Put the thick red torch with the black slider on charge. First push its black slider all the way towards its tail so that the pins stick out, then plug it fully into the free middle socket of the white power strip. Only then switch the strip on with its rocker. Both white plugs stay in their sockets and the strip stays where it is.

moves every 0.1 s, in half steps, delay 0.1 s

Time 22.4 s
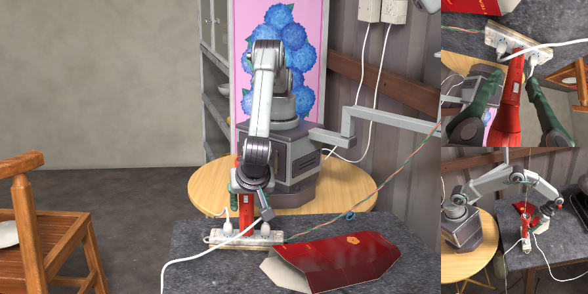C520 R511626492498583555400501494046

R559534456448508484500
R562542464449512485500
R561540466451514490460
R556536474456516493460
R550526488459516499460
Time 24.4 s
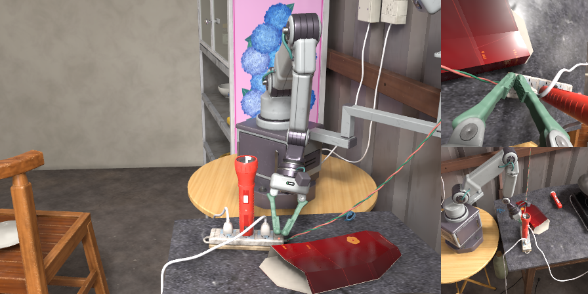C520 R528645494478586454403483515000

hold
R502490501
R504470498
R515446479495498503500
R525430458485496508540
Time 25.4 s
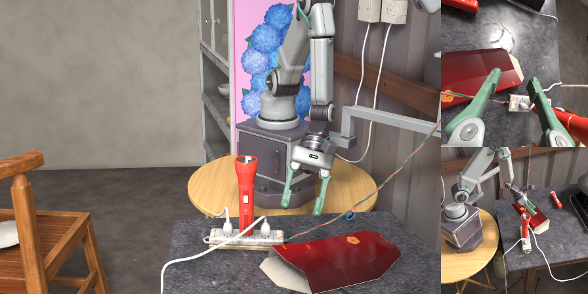C520 R537620479471574439404477518065

R504490493
R500500500500500500500
hold
hold
hold
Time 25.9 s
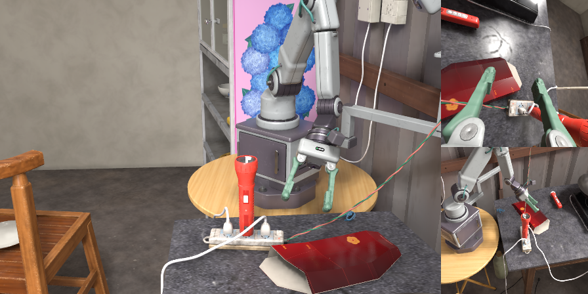C520 R538618477469572437405476519070

hold
hold
hold
hold
hold
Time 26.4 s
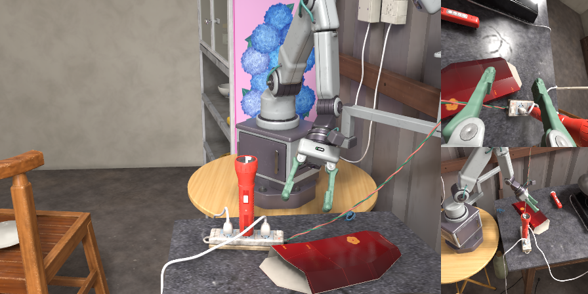C520 R538618477469572437405476519070

hold
hold
hold
hold
hold
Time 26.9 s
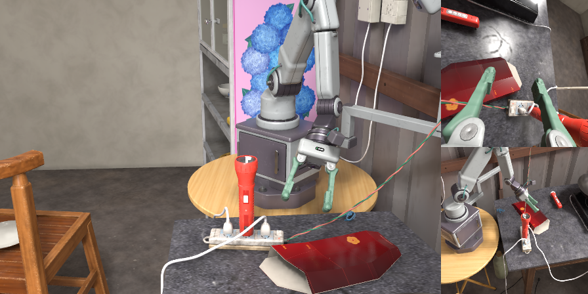C520 R538618477469572437405476519070

done
